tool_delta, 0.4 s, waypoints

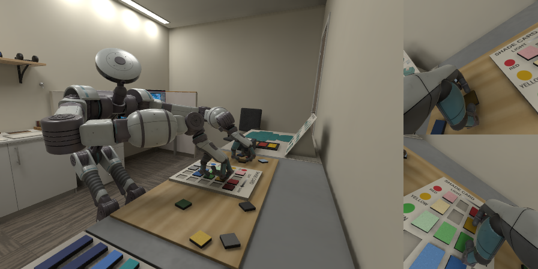R 64 343 782, -5 100 4, 89 6 -44, 26, tips 24 25 134, 25 88 132, 9 54 92. L 241 352 1056, 0 100 0, -93 0 36, 18, tips 25 -30 134, 26 -84 136, 9 -54 83. Base. Camera 368, 1 19 98, 100 -3 0

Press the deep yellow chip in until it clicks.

R491499477502499500502t500500500i499504505m500500500 L510499479500500500485t500494498i501506498m500498496 B500500500
